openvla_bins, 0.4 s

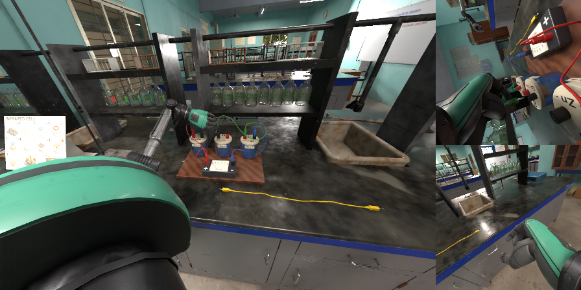R 513 227 69, -25 27 93, 90 -28 33, 16, tips 15 25 124, 15 69 126, 7 44 74, -10 40 66, -21 39 59. L -9 -90 709, 75 10 66, -57 -41 71, 2, tips 15 -33 124, 16 -56 126, 7 -45 64, -10 -43 57, -21 -42 52. Base. Head 49 29. Camera 485, -6 -85 -53

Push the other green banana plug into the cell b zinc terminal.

128 128 128 128 128 128 43 128 128 128 128 128 128 128 128 128 128 128 128 128 128 128 128 128 128 128 128 128 0 128 128 128 128 128 128 128 128 128 128 128 128 128 128 128 128 128 128 128 128
